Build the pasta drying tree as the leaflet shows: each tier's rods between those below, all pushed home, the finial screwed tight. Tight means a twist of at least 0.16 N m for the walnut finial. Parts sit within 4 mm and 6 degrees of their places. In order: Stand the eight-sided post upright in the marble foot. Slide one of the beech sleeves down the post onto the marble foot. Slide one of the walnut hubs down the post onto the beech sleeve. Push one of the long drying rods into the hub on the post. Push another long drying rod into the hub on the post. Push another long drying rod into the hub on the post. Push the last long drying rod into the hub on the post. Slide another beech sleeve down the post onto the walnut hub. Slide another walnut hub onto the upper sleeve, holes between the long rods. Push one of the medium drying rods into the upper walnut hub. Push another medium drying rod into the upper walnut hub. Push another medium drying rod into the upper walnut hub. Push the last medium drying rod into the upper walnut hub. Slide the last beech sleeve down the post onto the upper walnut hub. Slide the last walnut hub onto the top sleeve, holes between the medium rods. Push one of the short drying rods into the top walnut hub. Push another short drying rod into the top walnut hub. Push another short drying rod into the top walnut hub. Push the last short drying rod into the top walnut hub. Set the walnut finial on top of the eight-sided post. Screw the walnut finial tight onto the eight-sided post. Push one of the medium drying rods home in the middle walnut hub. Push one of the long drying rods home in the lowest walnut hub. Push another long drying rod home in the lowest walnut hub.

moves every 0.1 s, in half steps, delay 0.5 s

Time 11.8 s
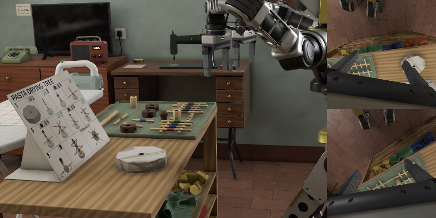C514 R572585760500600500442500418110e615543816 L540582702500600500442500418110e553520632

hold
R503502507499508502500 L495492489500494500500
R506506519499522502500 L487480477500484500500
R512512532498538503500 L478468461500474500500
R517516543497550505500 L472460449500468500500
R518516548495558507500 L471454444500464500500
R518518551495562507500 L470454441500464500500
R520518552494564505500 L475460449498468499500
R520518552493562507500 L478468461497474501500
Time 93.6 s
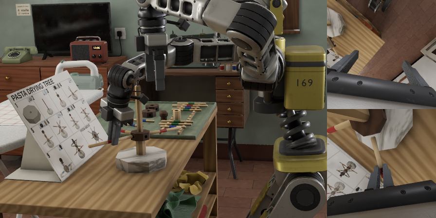C514 R455623651482597518562525426009e509562697 L490566584500600500521500402110e543528537

R509500508
R509500508
R507500507
hold
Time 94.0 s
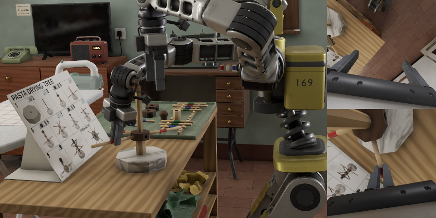C514 R457624652481597518562525426009e509561701 L490566584500600500521500402110e543528537

hold
hold
R501502498500500500515
hold
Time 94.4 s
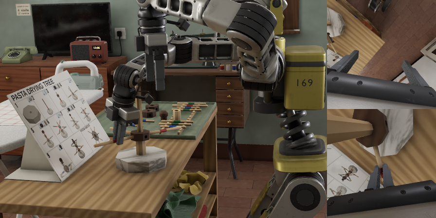C514 R459624654481597518562525426009e508561704 L490566584500600500521500402110e543528537

R500500500
hold
R499490497
R498474489
R498460482
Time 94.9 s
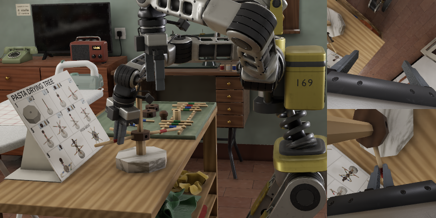C514 R459624654482597518562525426012e508561704 L490566584500600500521500402110e543528537

R496452481
R497460483
R498480492
hold
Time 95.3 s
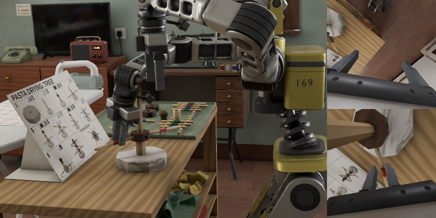C514 R459623654481597518562526426024e508560703 L490566584500600500521500402110e543528537

hold
hold
R497486522498514503500
R493470549495528507500
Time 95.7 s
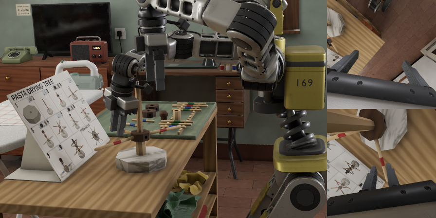C514 R458615650481597518562526426024e509556700 L490566584500600500521500402110e543528537

R490454575490544510500
R491446591487554513500
R493446602485560514500
R496450604487562513500
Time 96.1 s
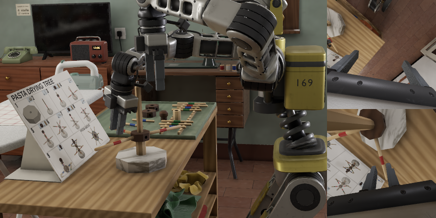C514 R458614650481597518561525425024e509556700 L490566584500600500521500402110e543528537

R503458606485562511500
R510466606484562513500
R517474609484562513500
R524480611485562511500
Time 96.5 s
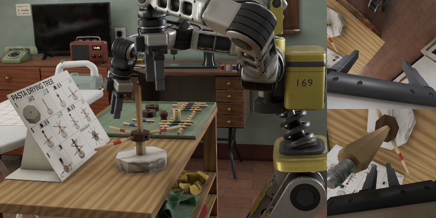C514 R456604667479596517530523407024e509551714 L490566584500600500521500402110e543528537

R530490612485562511500
R534496613484562513505
R537498613482562512500e569504586
R539498614482562512500
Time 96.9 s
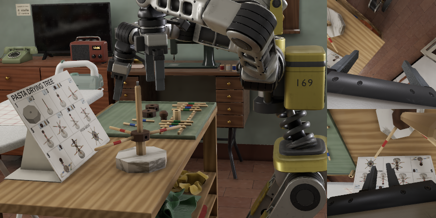C514 R458595693477596515477510403024e517546739 L490566584500600500521500402110e543528537

R539500614483562510500
R539502614483562510500
R539502614480560511500
R540502612480560511500
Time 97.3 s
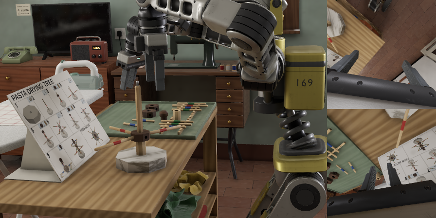C514 R465593717475596515436495423029e530547759 L490566584500600500521500402110e543528537

R541504610482562512500
R541508610482562512500
R545516608480560511500
R546522607480560508500
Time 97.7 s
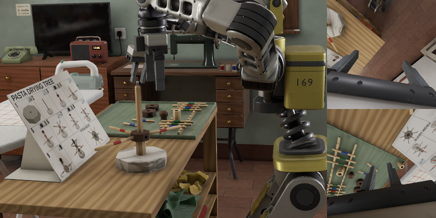C514 R472593738473595514412482456029e543549771 L490566584500600500521500402110e543528537

R546528602479560510500
R549534602480560511500
R553540599480560511500
R553544597479560510500
